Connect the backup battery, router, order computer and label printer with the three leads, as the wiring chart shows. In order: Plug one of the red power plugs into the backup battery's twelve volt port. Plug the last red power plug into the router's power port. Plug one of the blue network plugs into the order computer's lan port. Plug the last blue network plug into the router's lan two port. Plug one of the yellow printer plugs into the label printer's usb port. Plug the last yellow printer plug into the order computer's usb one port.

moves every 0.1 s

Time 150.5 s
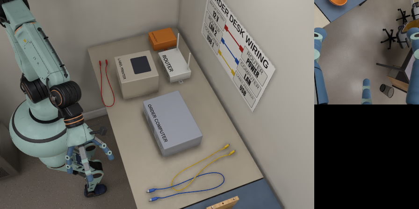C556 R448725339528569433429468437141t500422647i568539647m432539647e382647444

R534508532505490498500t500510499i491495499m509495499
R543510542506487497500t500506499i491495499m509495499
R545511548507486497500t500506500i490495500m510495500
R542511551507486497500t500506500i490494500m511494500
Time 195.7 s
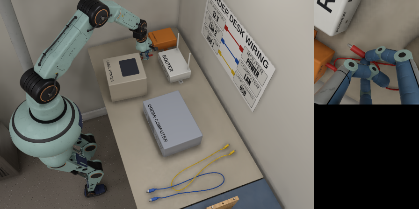C556 R487814547519598508410520462014t500528602i508501634m492501634e435693492

hold
R506506498500499500500
R511512495
R513514493499499501500
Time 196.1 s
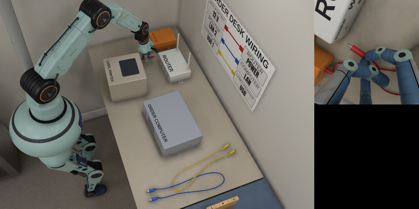C556 R490817545518598508410520461013t500528602i508501634m492501634e437695493

R512512493
R509509495500499500500
R507507496
hold
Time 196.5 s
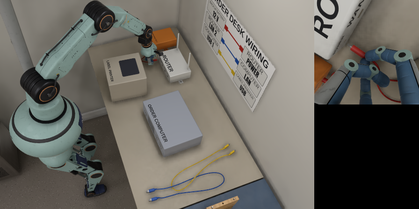C556 R494821543518598508411519460014t500528602i508501634m492501634e440699492

R501501499
R500500500
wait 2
R501499500
R502498500
R503498500
